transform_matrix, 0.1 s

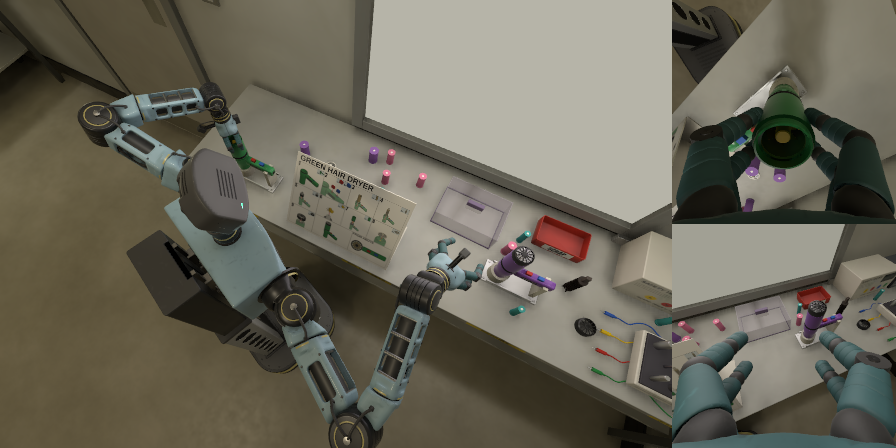R 459 -394 1171, 82 0 -58, 1 -100 0, 74, tips 19 -45 131, 19 45 131, -19 45 131, -19 -45 131. L 259 436 988, 1 -1 -100, 31 95 -1, 40, tips 19 28 130, 19 -28 131, -19 -29 131, -19 28 131. Base. Camera 61 -414 1997, 25 33 -91, 77 -64 -2
right matrix: 0.576 0.007 0.818 0.459 0.006 -1.000 0.004 -0.394 0.818 0.003 -0.576 1.171; gripper: 0.074; thumb: 0.019 -0.045 0.131; index: 0.019 0.045 0.131; middle: -0.019 0.045 0.131; ring: -0.019 -0.045 0.131
left matrix: -0.949 0.315 0.008 0.259 0.315 0.949 -0.009 0.436 -0.011 -0.006 -1.000 0.988; gripper: 0.040; thumb: 0.019 0.028 0.130; index: 0.019 -0.028 0.131; middle: -0.019 -0.029 0.131; ring: -0.019 0.028 0.131
base: 0.000 0.000 0.000

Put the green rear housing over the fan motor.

right matrix: 0.577 0.007 0.817 0.459 0.006 -1.000 0.005 -0.394 0.817 0.002 -0.577 1.171
left matrix: -0.896 0.444 0.011 0.259 0.444 0.896 -0.013 0.435 -0.015 -0.007 -1.000 0.988; gripper: 0.024; thumb: 0.017 0.005 0.123; index: 0.022 0.009 0.113; middle: -0.016 0.009 0.114; ring: -0.016 -0.009 0.114
